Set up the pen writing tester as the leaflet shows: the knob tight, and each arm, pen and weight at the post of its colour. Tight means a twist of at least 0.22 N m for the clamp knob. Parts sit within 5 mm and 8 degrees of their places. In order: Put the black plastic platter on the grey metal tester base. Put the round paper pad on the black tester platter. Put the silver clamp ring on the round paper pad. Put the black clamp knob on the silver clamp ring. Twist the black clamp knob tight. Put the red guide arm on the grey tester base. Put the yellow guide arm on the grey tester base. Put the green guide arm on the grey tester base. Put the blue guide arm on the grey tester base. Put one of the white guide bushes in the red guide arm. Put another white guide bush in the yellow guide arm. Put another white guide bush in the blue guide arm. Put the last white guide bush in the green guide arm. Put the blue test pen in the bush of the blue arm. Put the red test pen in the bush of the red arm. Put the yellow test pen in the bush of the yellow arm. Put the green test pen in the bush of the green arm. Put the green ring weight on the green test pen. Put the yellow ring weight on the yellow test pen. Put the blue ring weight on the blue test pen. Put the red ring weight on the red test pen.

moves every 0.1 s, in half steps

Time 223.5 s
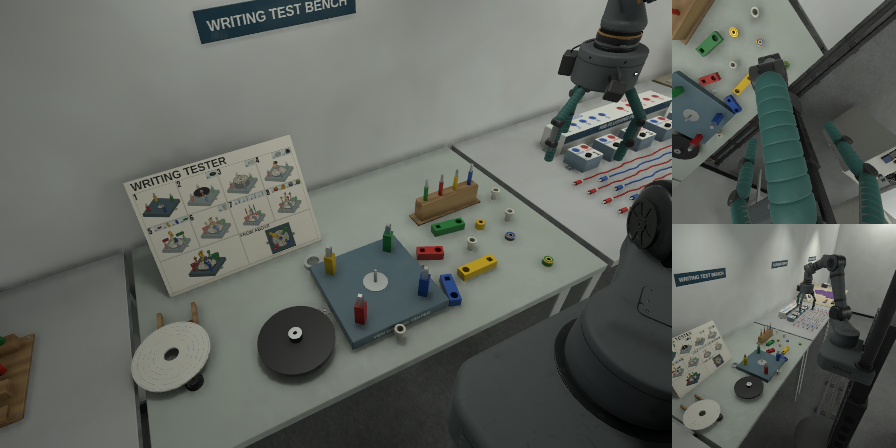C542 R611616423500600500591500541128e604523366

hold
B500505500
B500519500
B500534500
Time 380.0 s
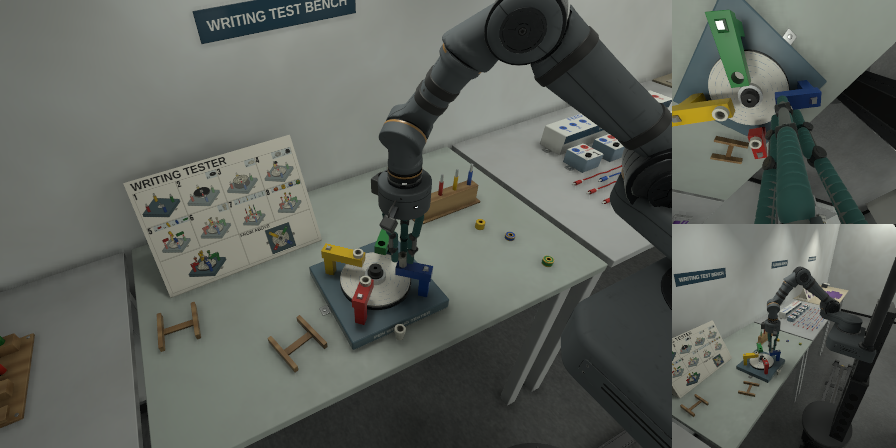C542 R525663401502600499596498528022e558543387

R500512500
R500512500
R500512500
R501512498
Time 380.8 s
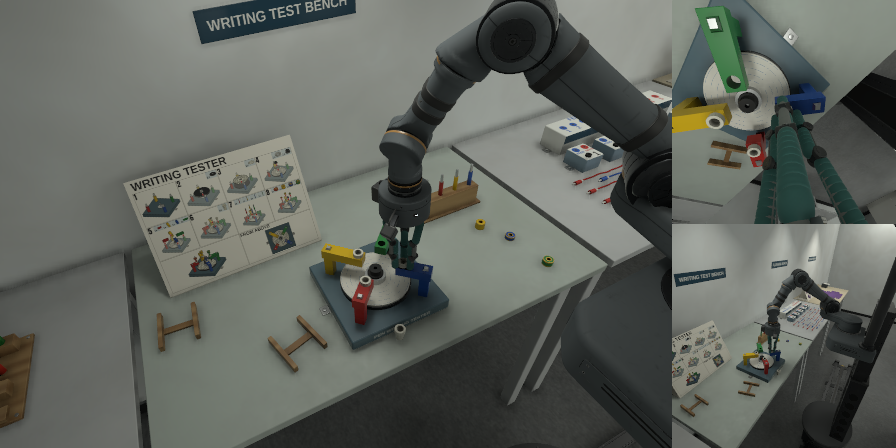C542 R525668401502600499596498528022e556546388

hold
R500502500500500500510
hold
hold
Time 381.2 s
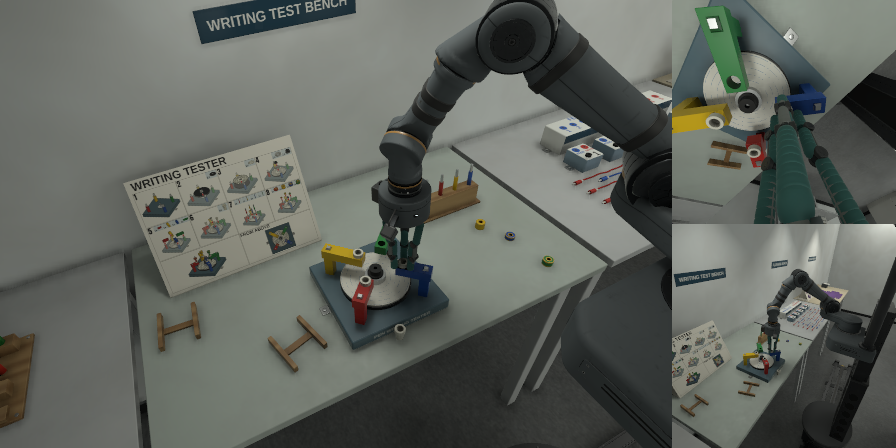C542 R525668401502600499596498528026e556547388

hold
R501496498
R500480500
R499462497501502503500
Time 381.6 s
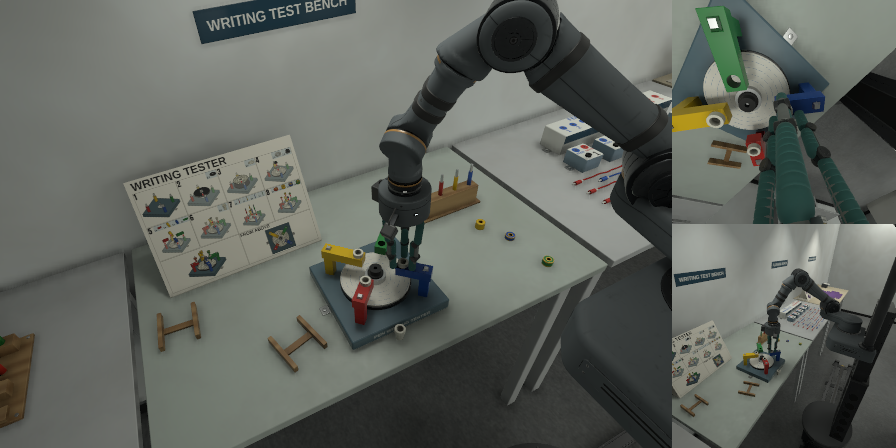C542 R525667401502600499596498528032e557545388

R498448489501506503500
R497454472500510500503
R492480449500516500500
R486512428500522500500
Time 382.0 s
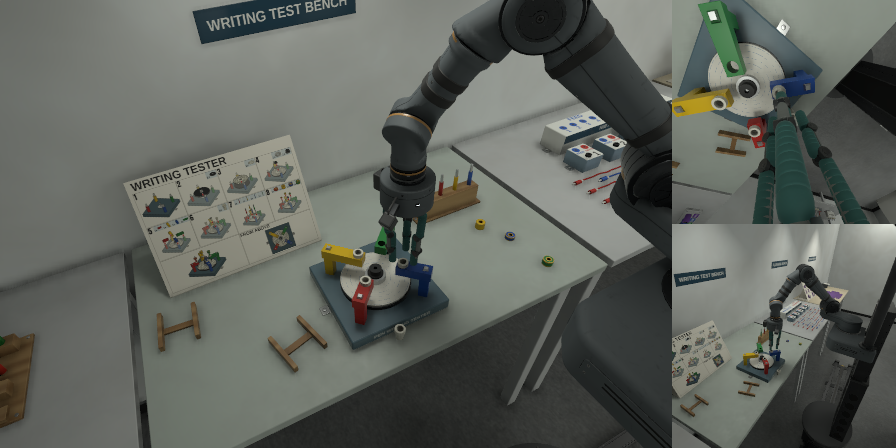C542 R524658395501600500598499521035e560539383

R485538419500526500500
R486554422500528500500
R488566430502528501500
R491570444501528503500
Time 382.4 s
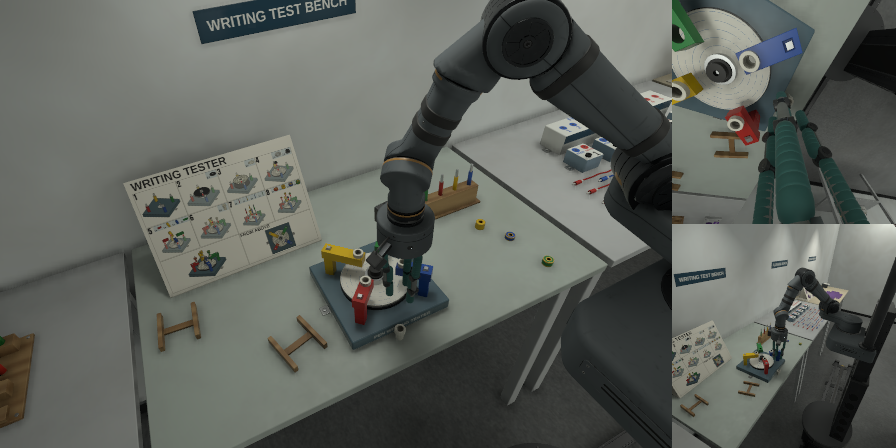C542 R521669379501600500600499501035e551544374

R494564460499522502500
R497550478499514502500
R499534491
R501520498
